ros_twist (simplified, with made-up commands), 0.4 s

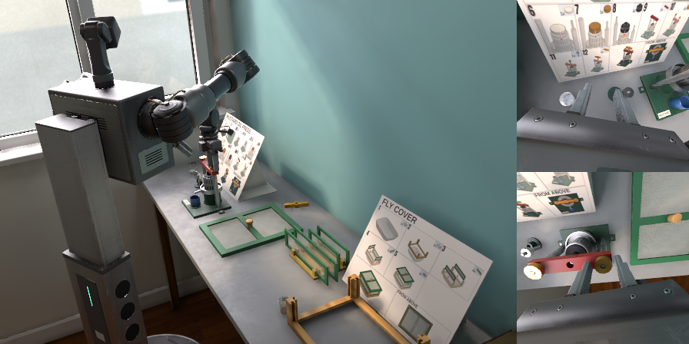R 456 -40 198, 0 0 -100, -38 -92 0, 41. L 618 251 148, 39 -55 -74, -82 -58 0, 40. Base. Camera -925 -1329 1002, 72 56 -41, 58 -81 -7

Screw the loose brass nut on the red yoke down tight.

right_twist: {linear: {x: 0.000, y: 0.001, z: -0.001}, angular: {x: -0.01, y: -0.01, z: 1.98}}
right_gripper: {position: 0.041}
left_twist: {linear: {x: 0.000, y: 0.000, z: 0.000}, angular: {x: 0.00, y: 0.00, z: 0.00}}
left_gripper: {position: 0.040}
cmd_vel: {linear: {x: 0.000, y: 0.000}, angular: {z: 0.000}}
